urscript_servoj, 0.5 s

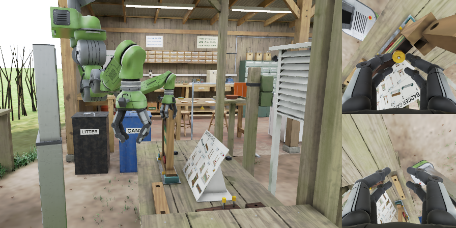R joints 83 8 87 18 118 151 -114, 140 -676 1137, 1 0 -100, -85 53 -1, 34, tips 19 -25 147, 18 25 147, -18 24 146, -18 -25 147. L joints -11 16 48 47 124 143 -18, 583 96 1030, 0 0 -100, 89 45 0, 28, tips 19 21 147, 18 -23 146, -18 -22 146, -18 21 147. Torso joints 828. Base. Camera -75 -1495 1364, 38 91 -18, 92 -39 1
servoj([1.4570, 0.1414, 1.5252, 0.3218, 2.0575, 2.6397, -1.9885]) # right
rq_move(186) # right
set_thumb([0.019, -0.025, 0.147]) # right
set_index([0.018, 0.025, 0.147]) # right
set_middle([-0.018, 0.024, 0.146]) # right
set_ring([-0.018, -0.025, 0.147]) # right
servoj([-0.1964, 0.2742, 0.8341, 0.8203, 2.1640, 2.4914, -0.3160]) # left
rq_move(198) # left
set_thumb([0.019, 0.021, 0.147]) # left
set_index([0.018, -0.023, 0.146]) # left
set_middle([-0.018, -0.022, 0.146]) # left
set_ring([-0.018, 0.021, 0.147]) # left
set_torso([0.828])
set_base([0.000, 0.000, 0.0000])

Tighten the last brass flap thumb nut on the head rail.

servoj([1.4578, 0.1406, 1.5262, 0.3218, 2.0576, 2.6399, -1.9892]) # right
set_middle([-0.018, 0.025, 0.146]) # right
set_ring([-0.018, -0.024, 0.147]) # right
servoj([-0.2020, 0.2066, 0.9428, 0.7646, 2.1837, 2.4642, -0.7313]) # left
rq_move(243) # left
set_thumb([0.018, -0.003, 0.136]) # left
set_index([0.018, 0.011, 0.131]) # left
set_middle([-0.018, 0.011, 0.131]) # left
set_ring([-0.018, -0.012, 0.131]) # left
set_base([0.000, 0.000, -0.0001])
